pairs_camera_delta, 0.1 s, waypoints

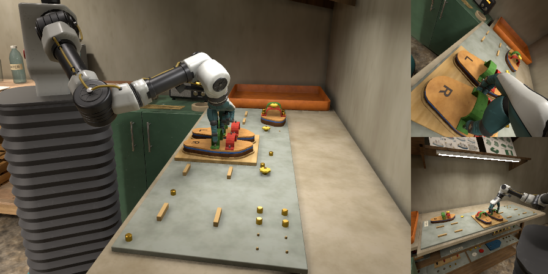R 37 -8 1078, 6 95 31, 19 -31 93, 61, tips 16 7 124, 24 83 125, 7 83 125, -10 43 56, -22 42 51. Base. Camera 429, -1 -94 -33

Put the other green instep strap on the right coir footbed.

position x=+0 y=-6 z=-2 rotation rx=+0.1 ry=-0.1 rz=+0.3 grip=+15 thumb thumb_x=+0 thumb_y=-9 thumb_z=+0 index index_x=+0 index_y=+10 index_z=+0 middle middle_x=+0 middle_y=+10 middle_z=+0 ring ring_x=+0 ring_y=-1 ring_z=+2 little little_x=+1 little_y=-1 little_z=+0 | base forward=+0 left=+0 turn_left=+0.0
